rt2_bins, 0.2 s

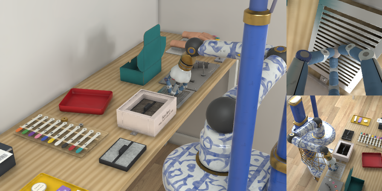R 445 -307 26, 41 -1 -91, -91 5 -41, 10, tips 0 -8 143, 14 9 145, -14 6 146. Base. Camera -359 961 815, 53 -70 -47, -80 -59 -2

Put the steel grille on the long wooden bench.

0 128 128 125 128 128 128 236 128 119 133 141 136 135 114 135 135 128 128 128
